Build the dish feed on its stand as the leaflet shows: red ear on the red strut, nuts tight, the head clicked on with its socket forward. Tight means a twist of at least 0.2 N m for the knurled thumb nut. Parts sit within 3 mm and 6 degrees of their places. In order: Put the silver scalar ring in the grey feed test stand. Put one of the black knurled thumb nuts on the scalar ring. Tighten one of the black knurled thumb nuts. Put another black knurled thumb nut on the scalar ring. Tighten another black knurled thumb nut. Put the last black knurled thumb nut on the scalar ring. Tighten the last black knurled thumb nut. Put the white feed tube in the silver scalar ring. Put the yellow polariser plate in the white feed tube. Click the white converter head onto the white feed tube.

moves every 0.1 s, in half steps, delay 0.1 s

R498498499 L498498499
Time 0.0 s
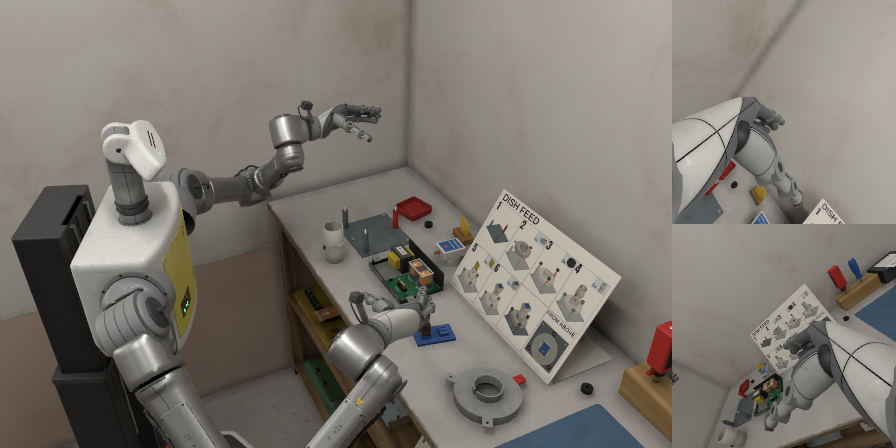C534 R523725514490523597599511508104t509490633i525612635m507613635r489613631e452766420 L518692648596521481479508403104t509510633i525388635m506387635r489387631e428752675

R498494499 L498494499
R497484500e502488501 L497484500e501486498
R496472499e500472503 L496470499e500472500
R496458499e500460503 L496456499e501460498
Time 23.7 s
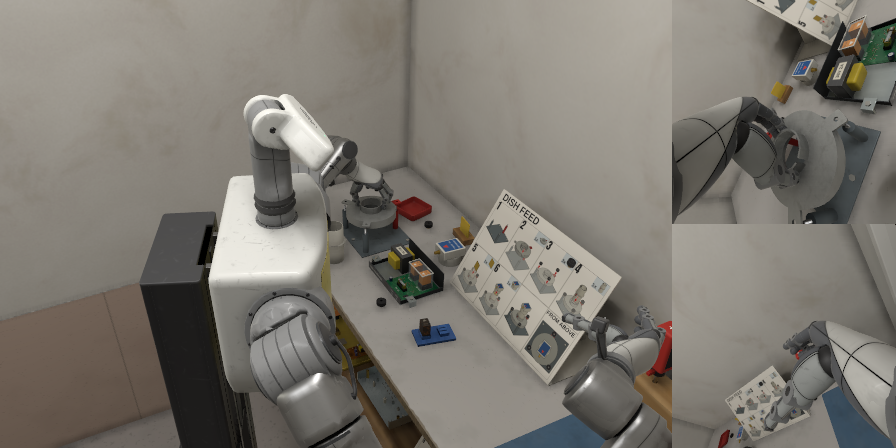C534 R604689453490524597599512507104t509490633i525612635m507613635r489613631e533730359 L517768672505596526401502511061t512487634i525410635m507411635r489453560e450746594

Lt503464492
Lt503464492
Lt503464492
Lt503464492
L498496496t503464492
Lt503464492
L497494495t503464492
Lt503464492
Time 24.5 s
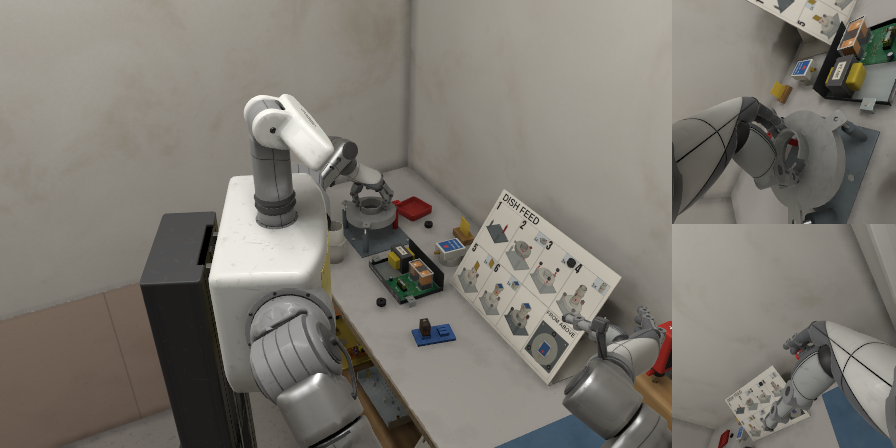C534 R604689453490524597599512507104t509490633i525612635m507613635r489613631e533730359 L517769672504596526401502511061t512487634i525410635m507411635r489453560e450746593

Lt503464492
Lt503464492
Lt503464492
L495498496t503464492
L493500496501500498500t503464492
L493502496t502464492
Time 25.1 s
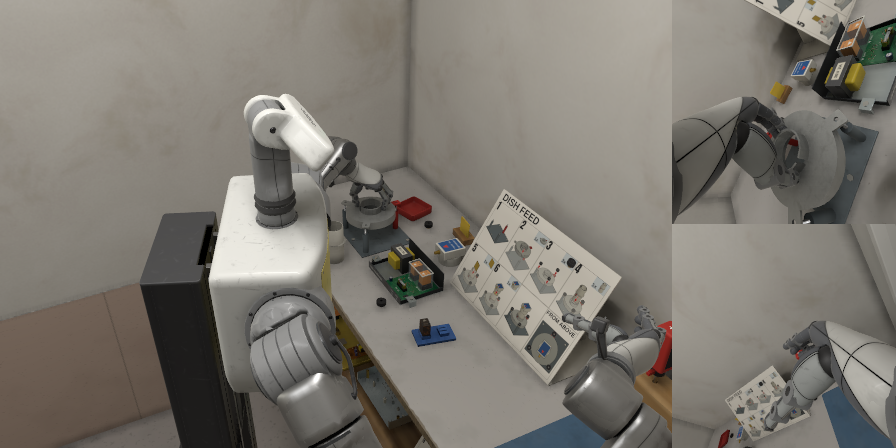C534 R604689453490524597599512507104t509490633i525612635m507613635r489613631e533730359 L516769672504596526401502511061t512487634i525410635m507411635r489453560e450746593

L494502498t502464492
L497502497t502464492
L498504499t502464492
L500506497t502464492
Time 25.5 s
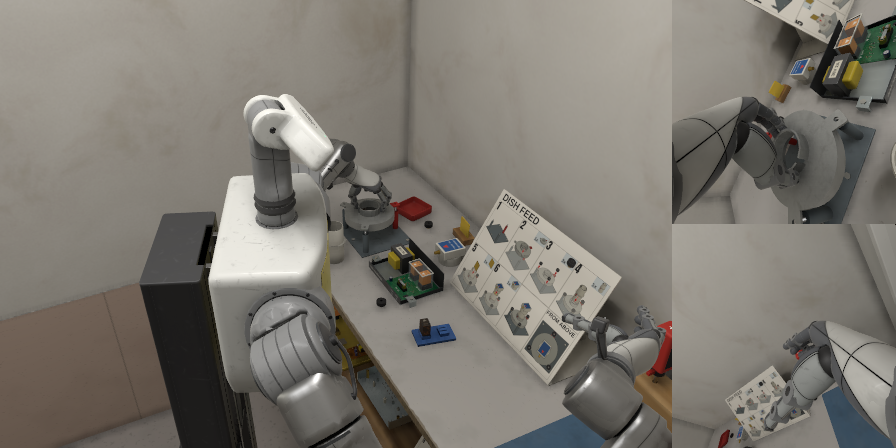C534 R604689453490524597599512507104t509490633i525612635m507613635r489613631e533730359 L516770672505596526401502511061t512487634i525410635m507411635r489453560e449747592

L500506497t502464492m500520494
L497506497t502464492
L497506497t502464492
L497506497t502464493m500520495
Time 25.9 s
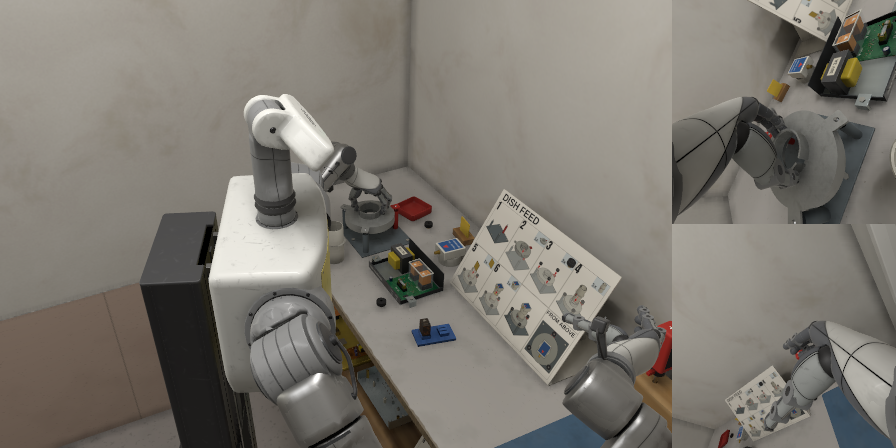C534 R604689453490524597599512507104t509490633i525612635m507613635r489613631e533730359 L516773672505596526401502511061t512487634i525410635m507411635r489453560e449747592

L497506497t502464493
L497506497t502464492
L497506497t502464492
L497504497t502464492
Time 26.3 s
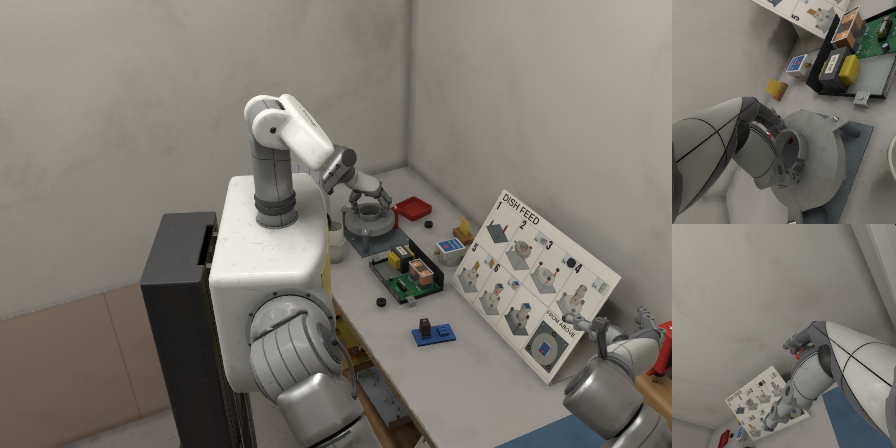C534 R604689453490524597599512507104t509490633i525612635m507613635r489613631e533730359 L516775672505596526401502511061t512487634i525410635m507411635r489453560e449748591

Lt502464493
Lt502464492
Lt502464492
L497500497500500500500t502471495i499512499m500516496
Lt500489499i500505500m500506499
L497498497t500501500i500499500m500500501
Lm500499500
L498496499t500501500
Li500499500
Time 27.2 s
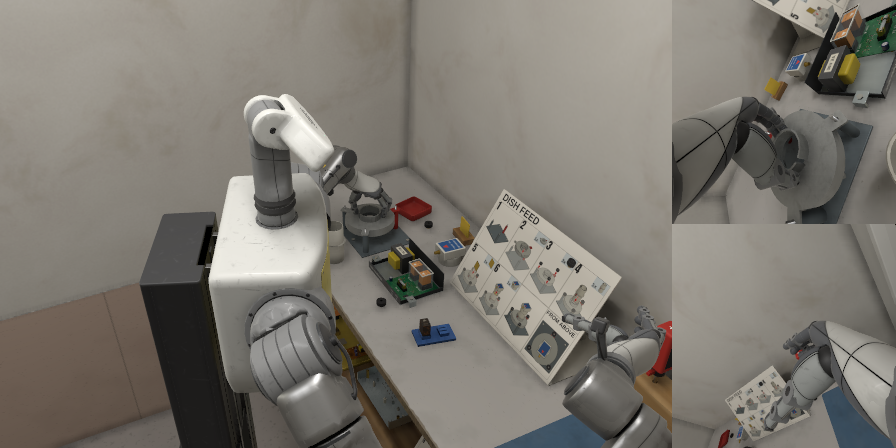C534 R604689453490524597599512507104t509490633i525612635m507613635r489613631e533730359 L516775672505596527401502511064t512489634i525408635m507409635r489453560e449748591

L498492499t500502500i500498500m500499500
L497480497t499507500i500494500m500494500r500501503
L497464497t498510499i500491500m500489500r500502506
L500446497t499507499m500492500r500503507
L498434499t500502500i501497500m500497500r500502507
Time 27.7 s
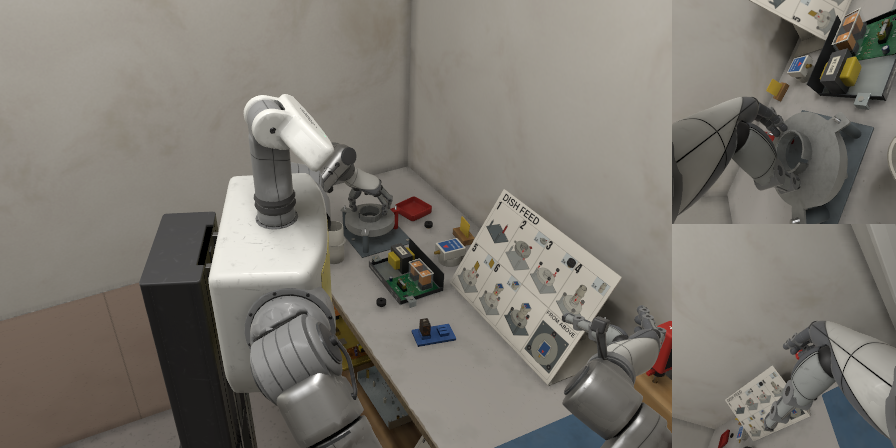C534 R604689453490524597599512507104t509490633i525612635m507613635r489613631e533730359 L516773672505596527401502511073t511493634i525404635m507405635r489454562e449747592

L498434499i501501500m500502500r500501505e503484521
L498446499i500503500
L498466499i500502500
L498486499r500500501
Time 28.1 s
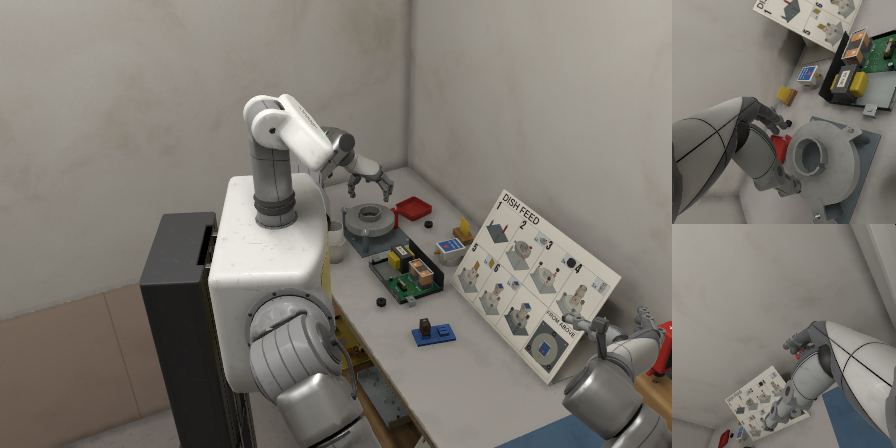C534 R604689453490524597599512507104t509490633i525612635m507613635r489613631e533730359 L516759672505596527401502511081t511498634i526400635m507400635r489457570e449744596

hold
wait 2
Lt500501500i499498500m499505499
Lt499505500i496494500m498523492
Lt498509500i493490500m498546470
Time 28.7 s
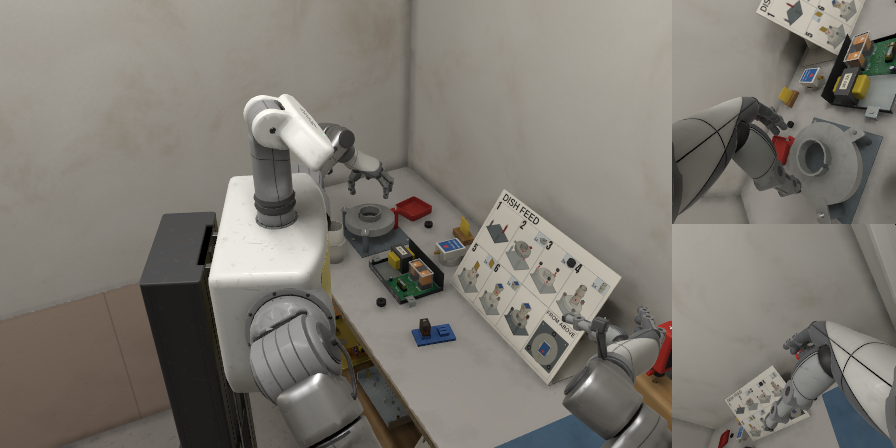C534 R604689453490524597599512507104t509490633i525612635m507613635r489613631e533730359 L516758672505596527401502511080t511498634i525400635m507402635r489457571e448743596

Lt498511499i493490499m500544453
Li497494499m500526460
Li498497499m500508479
Li498499500m501502492
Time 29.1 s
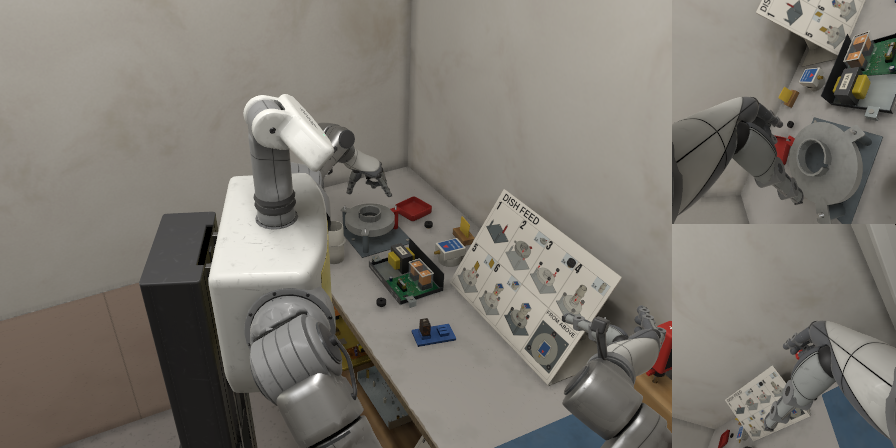C534 R604689453490524597599512507104t509490633i525612635m507613635r489613631e533730359 L516758672505596527401502511072t509508634i519390635m505450597r489457571e448743596

Lm501500494
L497494497
L497478497m500500498
L501458498
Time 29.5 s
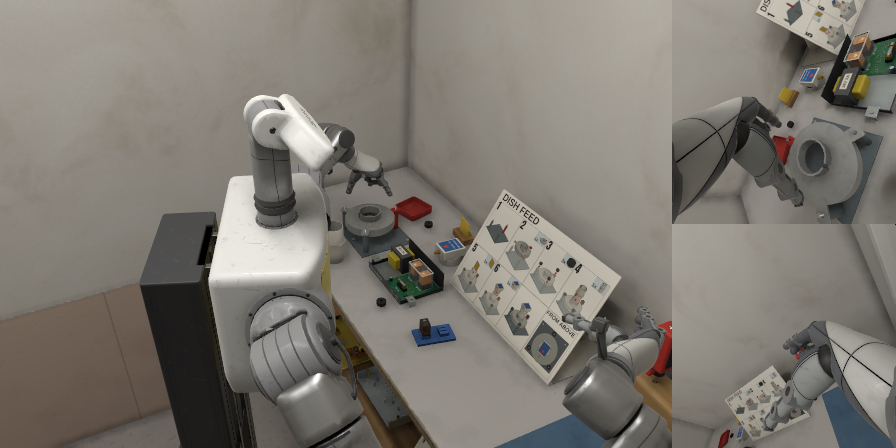C534 R604689453490524597599512507104t509490633i525612635m507613635r489613631e533730359 L516758672505596526401502511073t509510633i517388634m507453581r489457571e448743596

L520442504497494500500
L544440510491488498500
L581462518486480499500
L612490525481474498500e600486536
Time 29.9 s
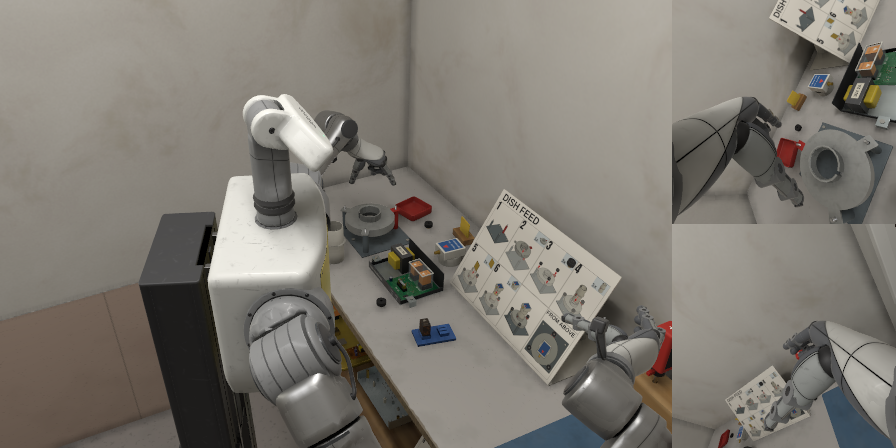C534 R604689453490524597599511507104t509490633i525612635m507613635r489613631e533730359 L520748673504597524400502507073t509510633i517388634m506453580r489457571e452739602

L629506529478468498500e618486530
L632512528478466498500t501496500i500506501e622480525
L628518527480468499500t501493501i499509501
L617532524483470499500t502491501i500511501
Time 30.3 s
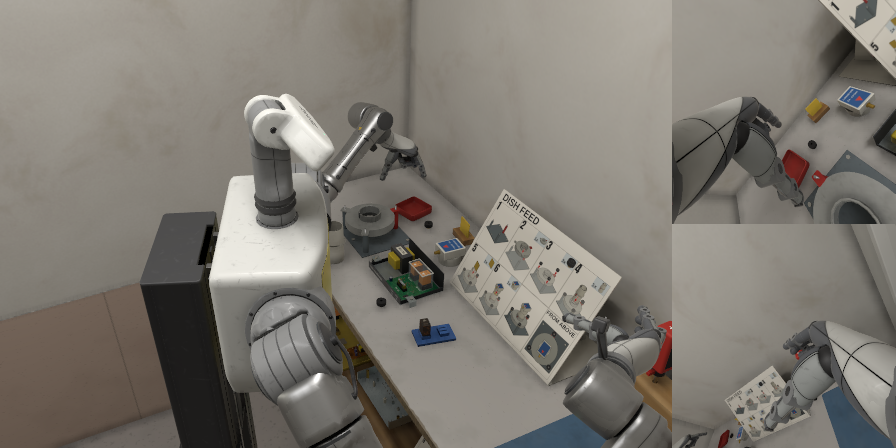C534 R605689454490524597599512507104t509490633i525612635m507613635r489613631e533730359 L542748678501599511401503488073t509510633i517388634m506453580r489457571e474735609

L578566515490480500500t502490500i500510500
L536598506497490500500t502489500i500511500
L508612499t502490500i500511500
L500602497t502490500i500511500
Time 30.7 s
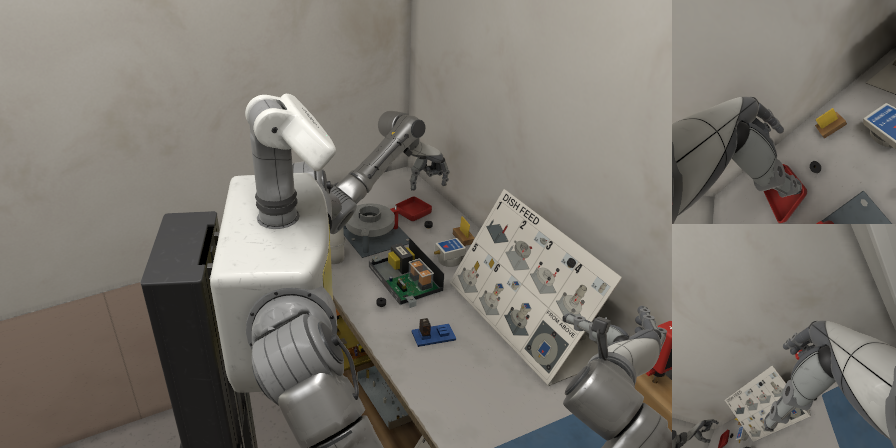C534 R605689453490524597599512507104t509490633i525612635m507613635r489613631e533730359 L562761682500600499404499471051t511496634i516404635m506453580r489457571e489733609

L495586496t502490500i500511500
L495570496t502490500i500505500
L498550496t501492500i500505500
L500532497t500496500i501507499m500500499r500500499
